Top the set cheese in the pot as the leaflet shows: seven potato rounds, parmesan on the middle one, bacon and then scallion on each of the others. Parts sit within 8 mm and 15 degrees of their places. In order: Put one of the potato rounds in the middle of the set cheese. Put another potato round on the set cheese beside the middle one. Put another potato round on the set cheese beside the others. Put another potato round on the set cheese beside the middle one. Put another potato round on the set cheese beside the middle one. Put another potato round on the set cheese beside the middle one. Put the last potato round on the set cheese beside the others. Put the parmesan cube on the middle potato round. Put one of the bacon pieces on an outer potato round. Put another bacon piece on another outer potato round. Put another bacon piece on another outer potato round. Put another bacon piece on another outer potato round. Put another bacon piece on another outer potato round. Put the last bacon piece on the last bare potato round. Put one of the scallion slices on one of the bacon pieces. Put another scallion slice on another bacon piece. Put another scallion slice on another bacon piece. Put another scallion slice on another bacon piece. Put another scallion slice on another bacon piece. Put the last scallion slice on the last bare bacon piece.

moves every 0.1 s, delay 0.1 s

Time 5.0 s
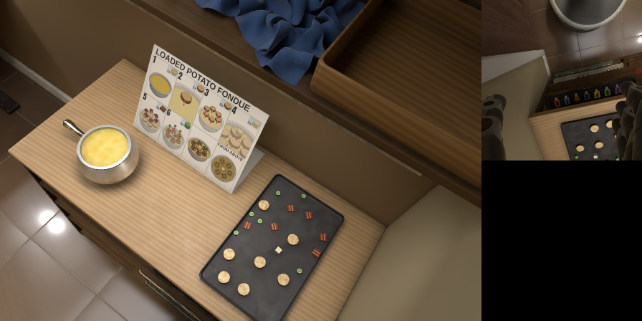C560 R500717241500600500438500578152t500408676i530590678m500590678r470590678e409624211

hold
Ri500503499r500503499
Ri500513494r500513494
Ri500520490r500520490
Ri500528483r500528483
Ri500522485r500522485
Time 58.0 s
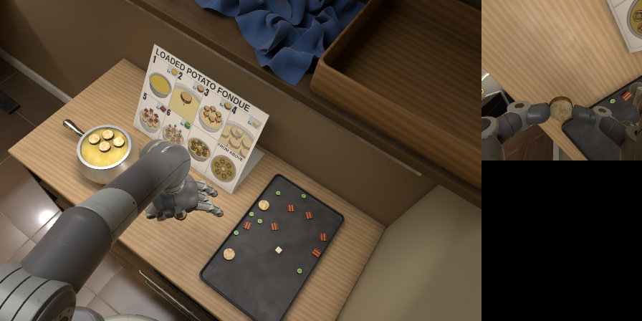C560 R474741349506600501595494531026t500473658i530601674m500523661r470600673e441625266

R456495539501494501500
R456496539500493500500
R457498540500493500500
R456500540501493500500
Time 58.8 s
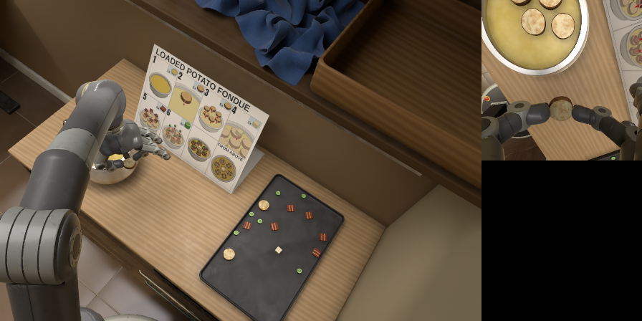C560 R437739383505600502587495548026t500473658i530601674m500523661r470600673e437635291

R474510522501494500500
R485511513501496500500
R493509507501497501500
hold
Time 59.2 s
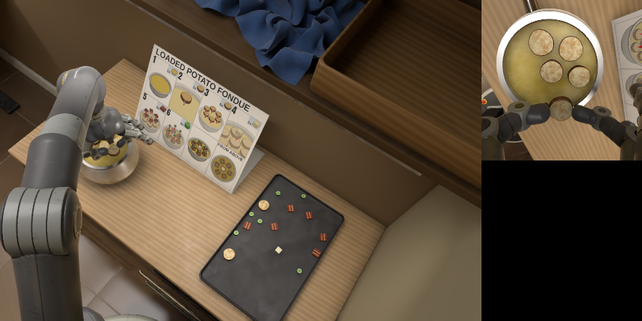C560 R423744395505600502582494557026t500473658i530600674m500523661r470600673e433642301

hold
hold
hold
R501506500
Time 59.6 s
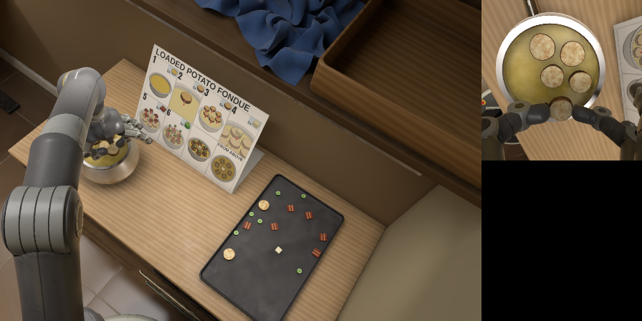C560 R423745396504600503582495558026t500473658i530600674m500523661r470600673e433643302

R501511499t500503499m500494497
R500512499
R500510499
R500507500
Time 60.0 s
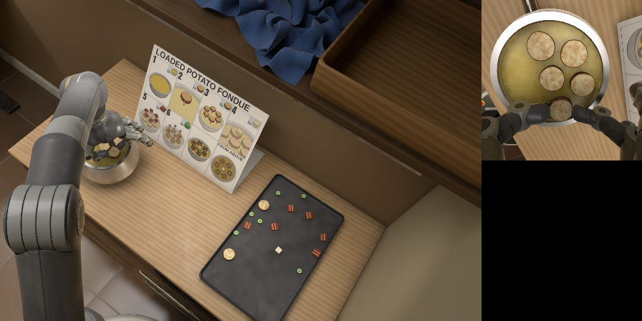C560 R423749396504600503582495557026t500473658i530600674m500523660r470600673e433643303

R501504500
R500502500
hold
hold
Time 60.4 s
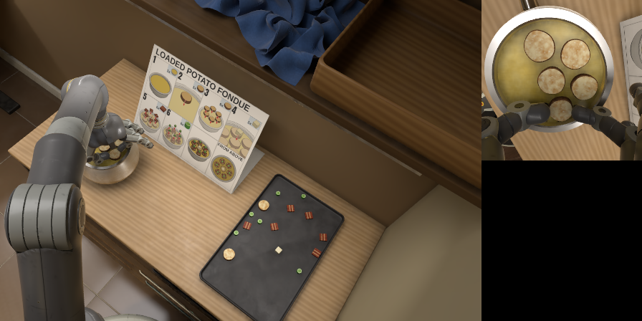C560 R423751396504600503582495558026t500473658i530600674m500523660r470600673e433644303

Rt500501500m500497499
Rt500500501m500499500
Rt500498500m500502500
Rt500497500m500503500
Rm500503500
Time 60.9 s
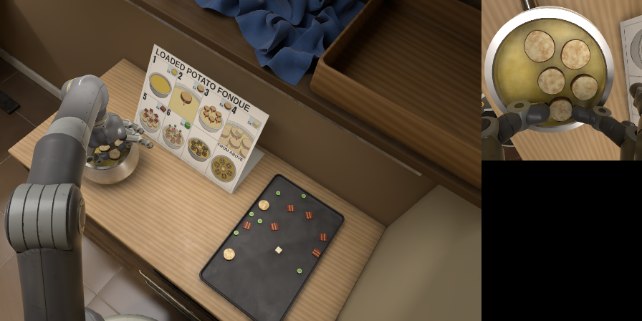C560 R423751396504600503582495558027t500473658i530600674m500523661r470600673e433644303

Rt500499500i500508496m500503500r500508496
Ri500515491r500514492
Ri500516489r500515490
R501495499i500513490r500514490
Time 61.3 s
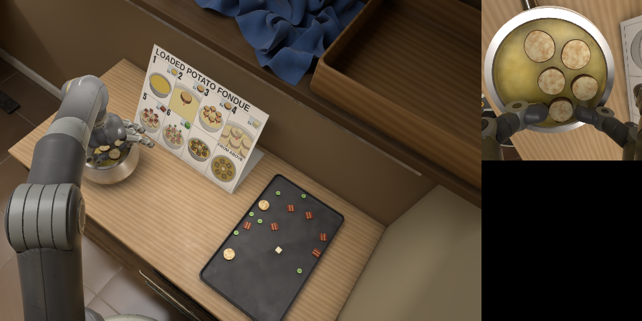C560 R423751396504600503582495558033t500471658i530608670m500526661r470607670e433644303

R503486498i500510492r500511492
R510478493i500507494
R520473485500501500500i500505496r500504496
R532476476r500502498
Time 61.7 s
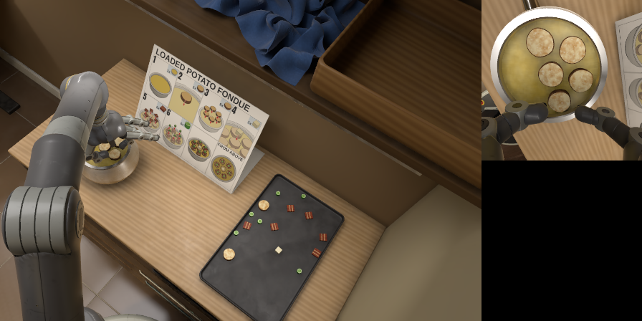C560 R424747395504600503582495558033t500471658i530621660m500527661r470622660e434641300

R543484468499502500500
R548494465499502500500
R549501464499502500500
R549505463499502500500
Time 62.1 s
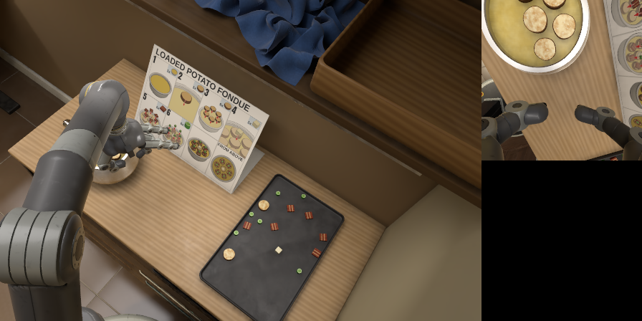C560 R439738383504600503583495556033t500471658i530625657m500527661r470624657e439633287

R549508464
R548510465500502500500
R548512465
R548513464499502500500
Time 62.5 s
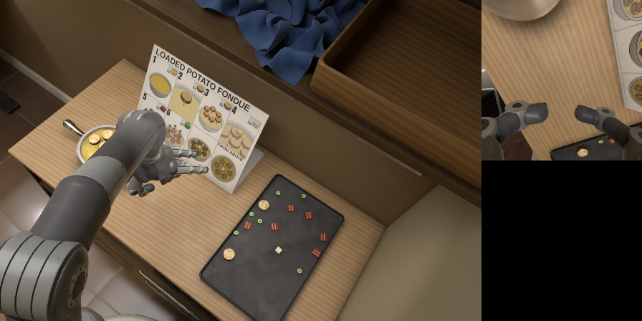C560 R463742365504600503584495553033t500471658i530625657m500527661r470625657e443628276

R547514465
R547516465500502499500
R547517465500502499500
R546519466500502500500
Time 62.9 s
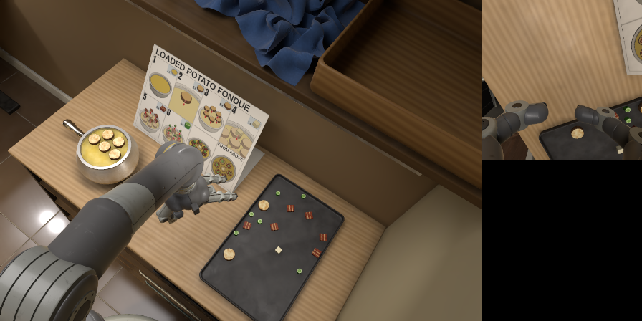C560 R484748349504600503586495551033t500471658i530625657m500527661r470625657e447627270

R545521467500502500500
R542522469499502499500
R536522473500502499500
R526521481500502500500
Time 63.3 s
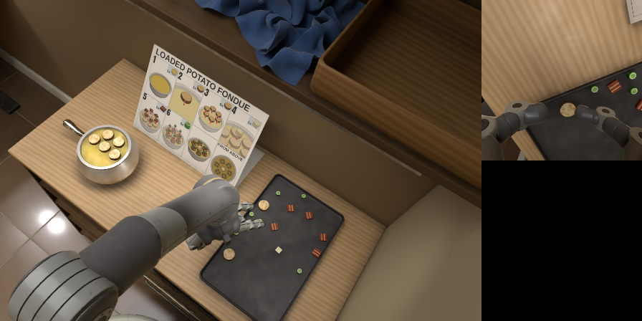C560 R504757334504600503587495549033t500471658i530625657m500527661r470625657e454628270

R515517488
R507511495500501499500
hold
R500500500
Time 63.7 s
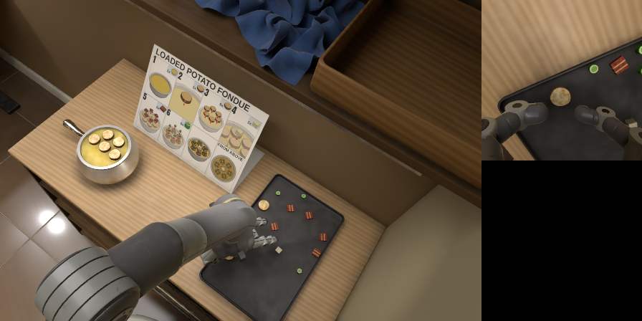C560 R512765328504600503588495547033t500471658i530625657m500527661r470625657e459630272

hold
hold
R500506500t500498500m500502500
R500513500
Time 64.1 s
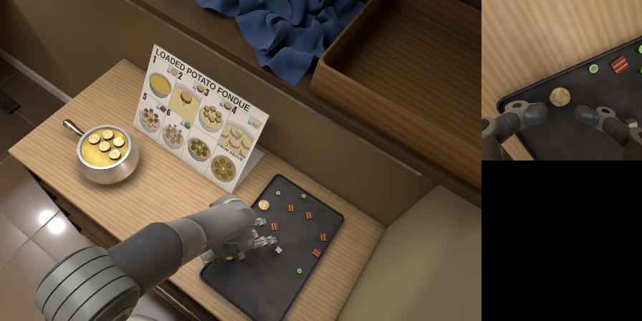C560 R512765328505600503588495547033t500471658i530625657m500527661r470625657e459630272

R500515500
R499513500
R499510500
R500506500
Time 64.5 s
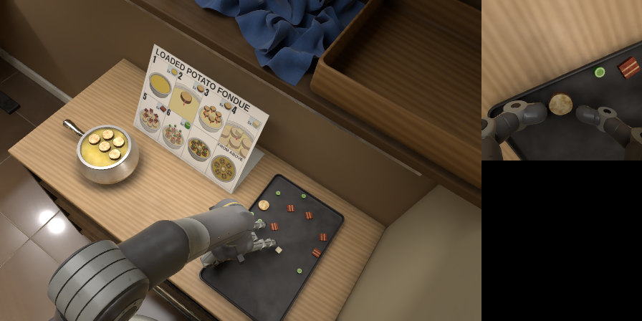C560 R512772328504600503588495547036t500469658i530625657m500529661r470625657e462632274

hold
hold
hold
Rt500506500m500494499
hold
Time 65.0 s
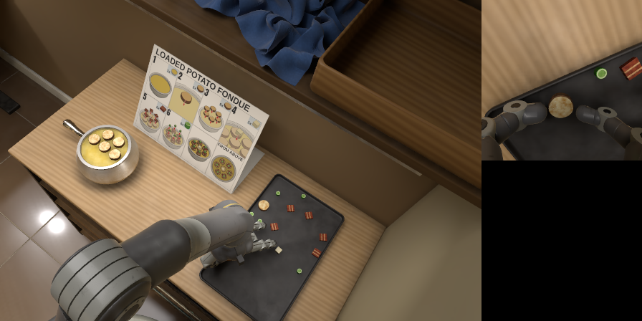C560 R512773328505600503588495547036t500469658i530625657m500529661r470625657e462633275

hold
Rt500503500m500495500
Rt500498500m500499500
Rt500500499i500497503m500496499r500497503
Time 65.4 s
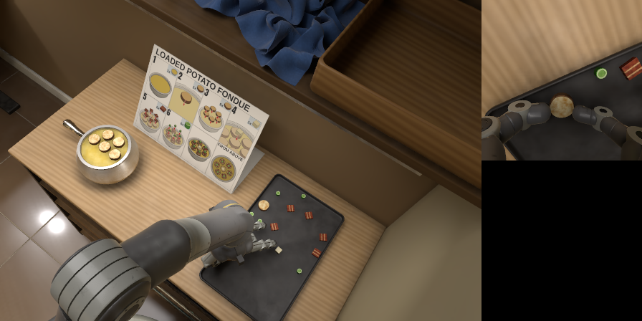C560 R512772328505600503588495547026t500474658i530625657m500524661r470625657e462633275

R500501500t500501498i500493506m500495497r500493506
Rt500503499i500493506m500494498r500493506
R500499500t500503499i500492506r500492506
R500497500i500492506m500495498r500492506
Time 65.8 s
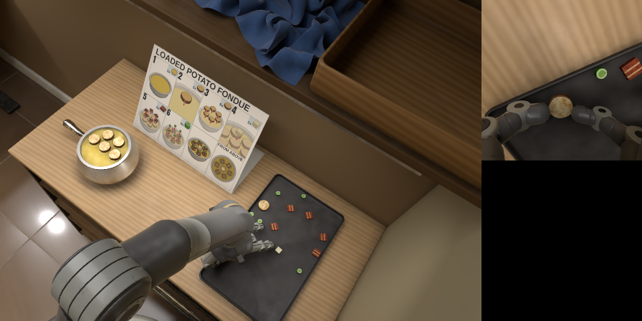C560 R512773328505600503588495547026t500473658i530619662m500522660r470618662e462633275

R499492500i500492506r500492506
R497484502i500492505r500492505
R490474506500501500500i500493504r500492505
R480466512500504500500
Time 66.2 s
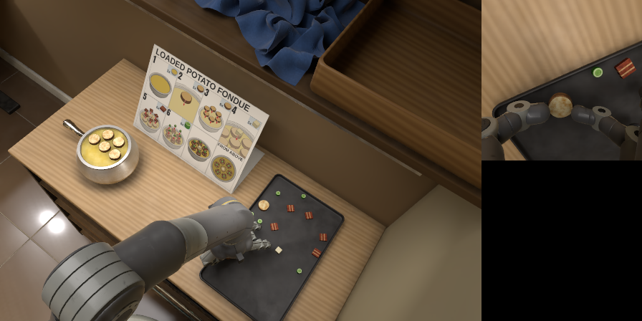C560 R511767329505600503588495547026t500473658i530608669m500522660r470608669e460631273

R469464519500507500500i500494503r500494503
R460466525499509500500i500494503
R454470528499510500500r500496502
R451475530500511500500
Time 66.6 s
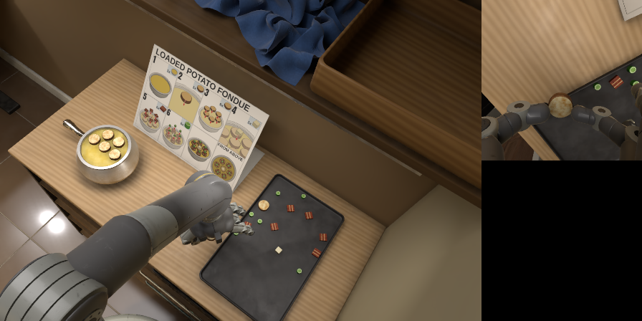C560 R498754336505600502592494538026t500473658i530602672m500522660r470602673e450627268

R449480531500511501500
R448483532500510501500
R448486532499510501500
R447488532500510500500
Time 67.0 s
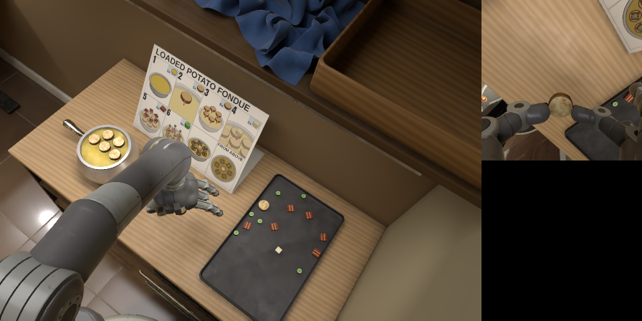C560 R473743352505600501598494520026t500473658i530600673m500522660r470600674e443626269

R447491533500510500500
R447493533500510501500
R447495533500510501500
R447497532501510500500
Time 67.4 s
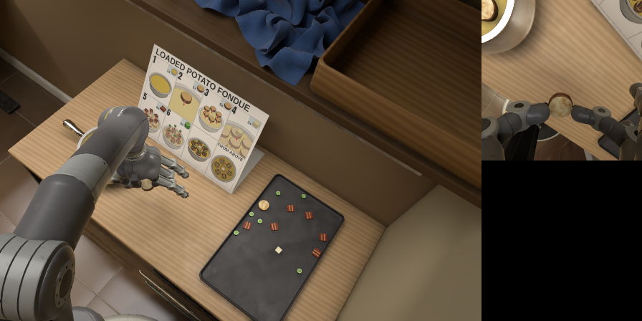C560 R450739367505600500600495504026t500473658i530600673m500522660r470600674e439628277

R446499532501510500500
R446502533500510501500
R450506531500511501500
R456509527501511500500
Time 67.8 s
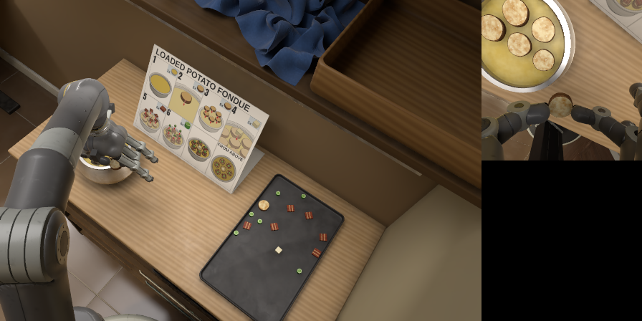C560 R429739380505600499599494490026t500473658i530600673m500522660r470600674e433634289

R467511519501509500500
R480512512501506501500
R492510506501504501500
hold
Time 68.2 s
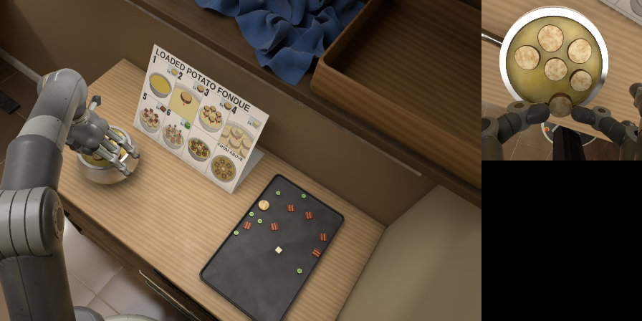C560 R413744390505600498597494475026t500473658i530600673m500522660r470600674e427641299

R500500500
hold
hold
R500505500
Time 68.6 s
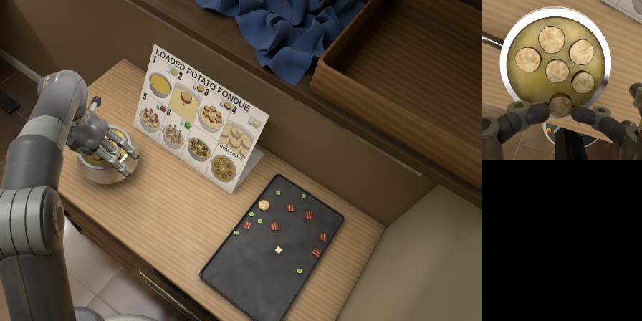C560 R413745390505600499596495474026t500473658i530600673m500522660r470600674e427641300

R501510500
R501512500
R501511500
R501508499
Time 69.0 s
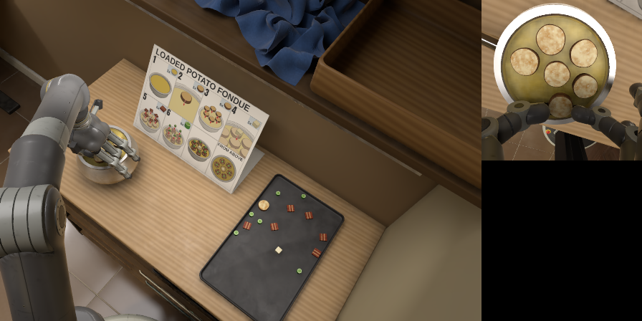C560 R413749390505600498597495474026t500473658i530600673m500522660r470600674e427642301

R500504500
R500501500
hold
hold
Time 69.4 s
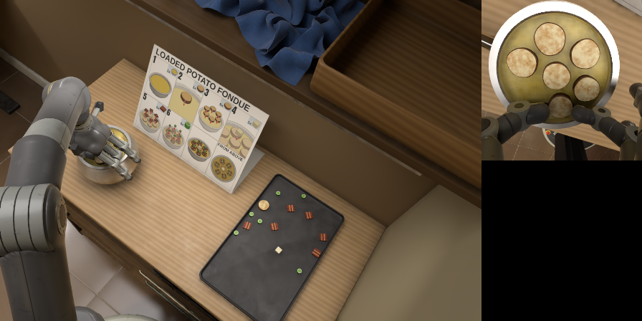C560 R413751390505600499597495474026t500473658i530600673m500522660r470600674e427643302

Rt500502499m500498499
Rt500501500m500499500
Rt500498500m500502500
Rt500497500m500503500
Rm500503500
Rt500499500i500511494m500503500r500511494
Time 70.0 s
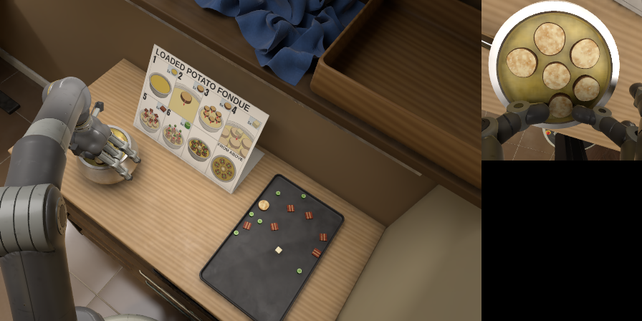C560 R413751390505600499597495474028t500472658i530600673m500523660r470600674e427643302

Ri500515491r500516490
Ri500516489r500516489
R500495498i500514490r500514490
R500486495i500510492r500510492
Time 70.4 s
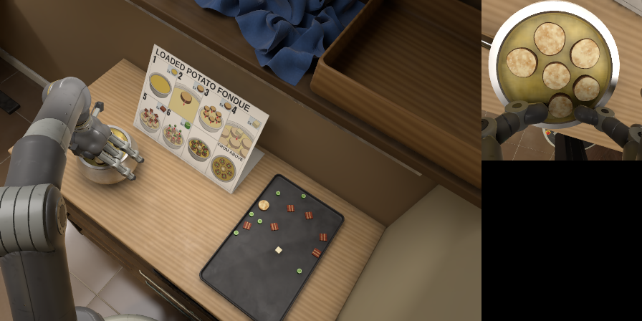C560 R413751390505600499596495474032t500471658i530614666m500526660r470614665e427643302

R500475487500504500500i500506495
R501467476500512500500i500502498
R504463463500519500500
R509463454500526500500i500503497r500501499
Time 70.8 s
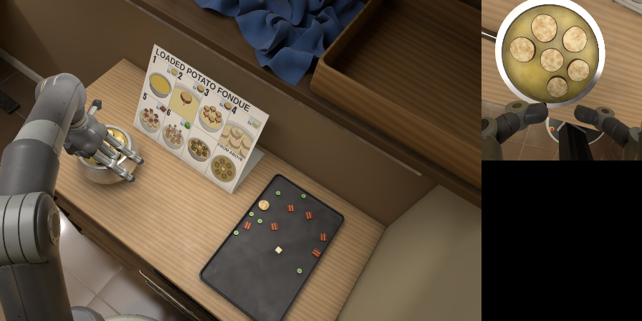C560 R413743386505600499595495469032t500471658i530621661m500526660r470623658e427637294

R515466450500530500500i500505496
R520470449499530500500
R528475449499530501500
R537481452499530501500i500503497
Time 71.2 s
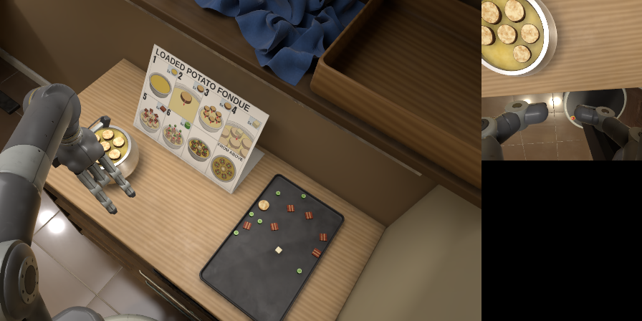C560 R419726363503600498571496430032t500471658i530622659m500526660r470624657e429626271

R546487459499530500500
R553493467499531500500
R558499476499531500500
R562505484499530500500
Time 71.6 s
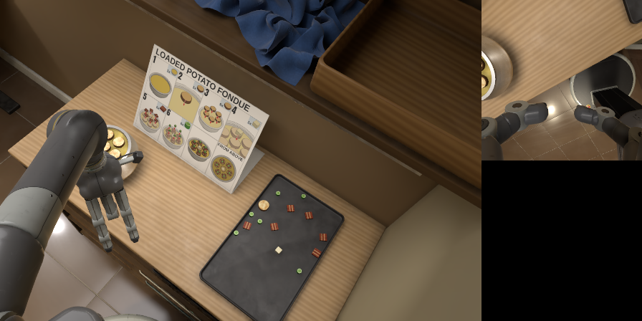C560 R435720346501600498538498407032t500471658i530623659m500526660r470625657e432622251

R563509493499527500500
R563513500499521499500
R562516506499513499500
R560518510
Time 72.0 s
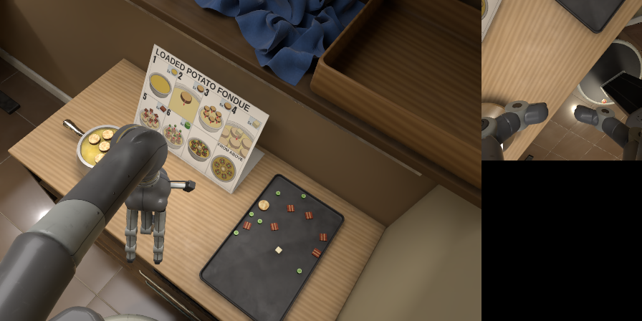C560 R465723340499600498492498400032t500471658i530622659m500526660r470625657e435622253

R559520513
R557522516e515512541
R556523519
R555524522
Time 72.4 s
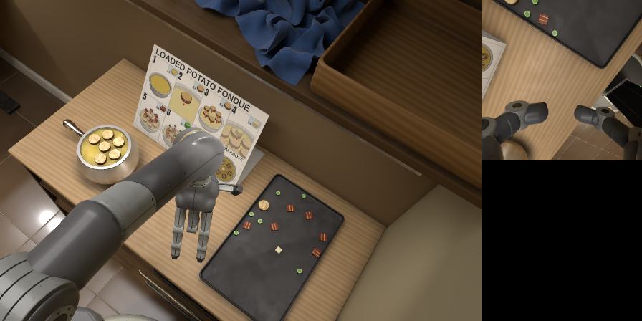C560 R491732345499600497488496401032t500471658i530622659m500526660r470625657e442626271

R554526523
R552528524
R550530526
R548533527
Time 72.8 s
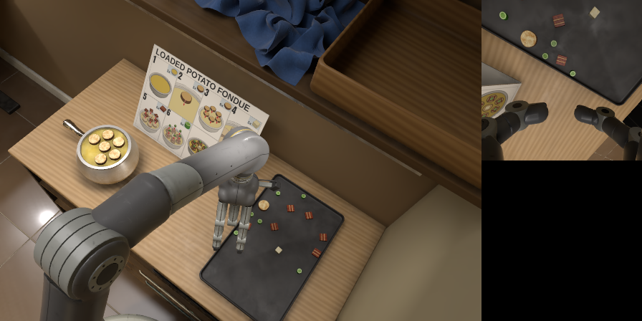C560 R515743355499600496488496401032t500471658i530622659m500526660r470625657e455637290

R542534525
R534534522502500499500
R524530516
R513523509
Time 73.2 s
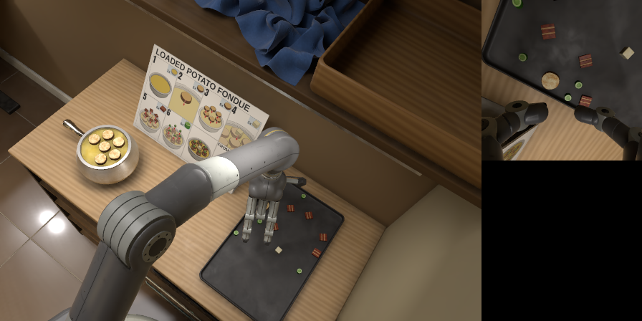C560 R534758365499600496488496401032t500471658i530622659m500526660r470625657e468654304

R504514505
hold
R500500501
hold
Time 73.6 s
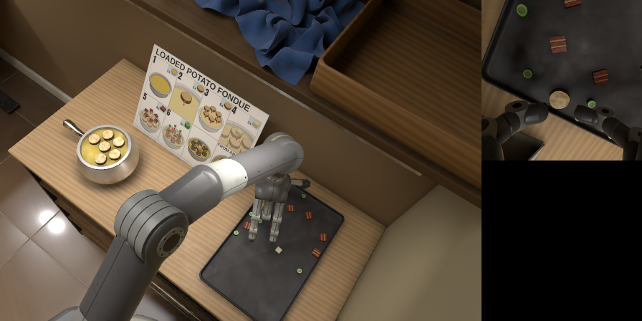C560 R538765367499600497488497401032t500471658i530622659m500526660r470625657e472659307

R500500500
R500504500t500498500m500503500
R500510500
R500514501
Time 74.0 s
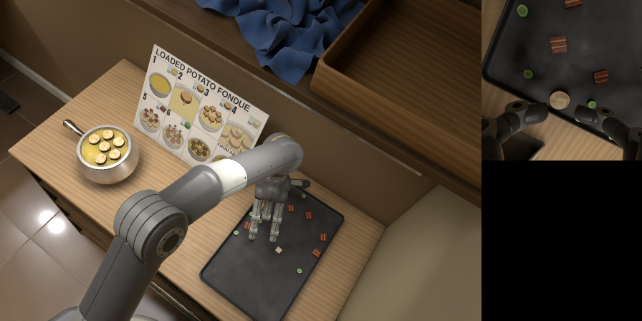C560 R538765367500600498488497401033t500471658i530622659m500526660r470625657e472659307

R500514500
R500512500
R500508500
R499504500
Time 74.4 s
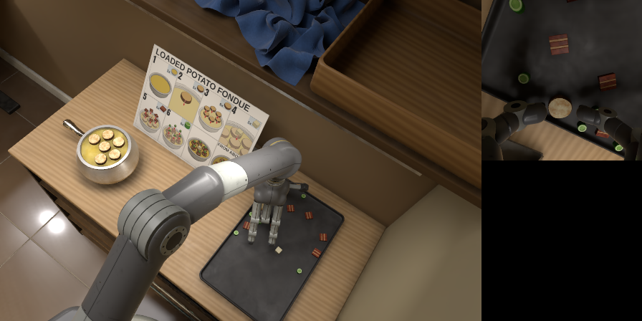C560 R538772367500600497488497401037t500469658i530622659m500529660r470625657e473661308

hold
hold
hold
Rt500506500i500502498m500495500
hold
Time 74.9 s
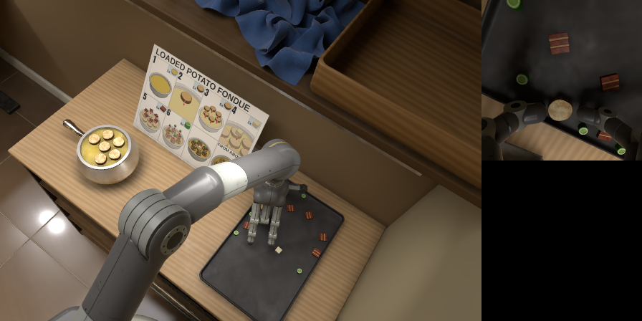C560 R538773368500600498488497401037t500469658i530622659m500529660r470625657e473661308

Rm500495500
Rt500503500i500503497m500495500
Rt500498500m500499500
Rt500499499i500502498m500496498r500498502
R500500500t500501498i500498502m500495497r500493506
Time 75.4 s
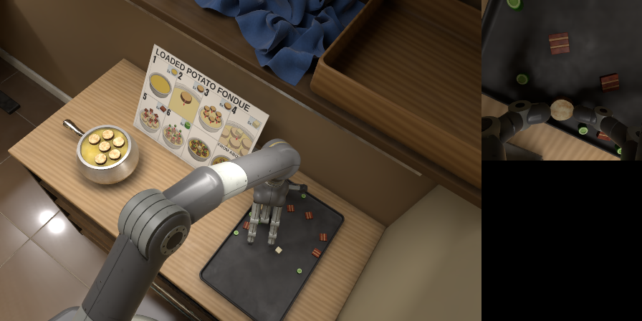C560 R538772368500600498488498401027t500474658i530621660m500524661r470625657e473661308

R500498500t500503499i500495504m500494498r500493506
R500495499i500494505m500495499r500492506
R499489498i500494504r500492506
R498482495500498500500i500495503r500492506
